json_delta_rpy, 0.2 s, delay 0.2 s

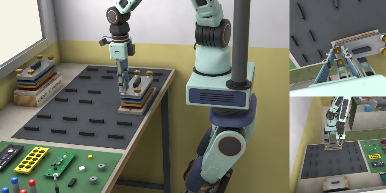R 360 89 108, 0 -1 -100, 2 -100 1, 26. Base. Camera -194 1584 776, 27 -87 -41, -96 -28 -5

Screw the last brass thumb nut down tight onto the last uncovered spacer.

{"arm": {"rotation": {"roll": 0.0, "pitch": 0.0, "yaw": -0.1}, "grip": 0.27}}
